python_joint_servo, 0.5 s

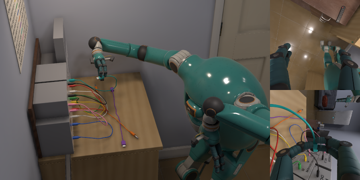R joints 13 73 38 88 137 -92 -70, 417 -423 222, 28 88 -37, 3 38 93, 4, tips 0 -12 129, 12 8 129, -12 11 131. L joints 111 101 -54 123 -60 105 -35, 366 311 262, 0 0 -100, 0 -100 0, 126, tips 0 75 145, 12 -74 147, -12 -74 147. Torso joints 401. Base. Camera 1128 1046 1305, -43 -69 -58, -85 53 -1
right.servo_j([0.225, 1.268, 0.666, 1.542, 2.383, -1.608, -1.224])
right.gripper.move(0.004)
right.move_thumb(0.000, -0.012, 0.129)
right.move_index(0.012, 0.008, 0.129)
right.move_middle(-0.012, 0.011, 0.131)
left.servo_j([1.943, 1.760, -0.951, 2.138, -1.054, 1.836, -0.618])
left.gripper.move(0.126)
left.move_thumb(0.000, 0.075, 0.145)
left.move_index(0.012, -0.074, 0.147)
left.move_middle(-0.012, -0.074, 0.147)
torso.move(0.401)
base.move(0.000, 0.000, 0.000)

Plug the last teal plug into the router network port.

right.servo_j([0.480, 1.128, 0.568, 1.211, 2.415, -1.435, -1.245])
right.gripper.move(0.000)
right.move_thumb(0.000, 0.010, 0.111)
right.move_index(0.012, -0.010, 0.117)
right.move_middle(-0.012, -0.010, 0.117)
